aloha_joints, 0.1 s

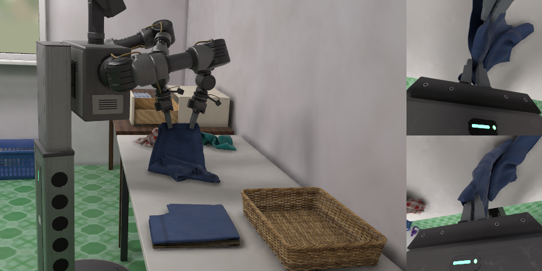R joints 103 4 -109 88 -69 28 10, 479 -21 196, -23 7 -97, -24 -97 -1, 4. L joints 112 -5 -109 127 -67 -7 27, 384 7 197, 24 -6 -97, -23 -97 0, 11. Torso joints 731. Base. Camera -469 -1823 666, 47 85 -24, 88 -47 6
[1.950, -0.082, -1.900, 2.225, -1.169, -0.130, 0.465, 0.10, 1.806, 0.063, -1.906, 1.543, -1.199, 0.483, 0.171, 0.04, 0.731, 0.000, 0.000, 0.000]

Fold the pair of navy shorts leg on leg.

[2.016, -0.071, -1.839, 2.220, -1.171, -0.035, 0.446, 0.07, 1.855, 0.097, -1.872, 1.581, -1.231, 0.519, 0.194, 0.04, 0.731, 0.000, 0.000, 0.000]
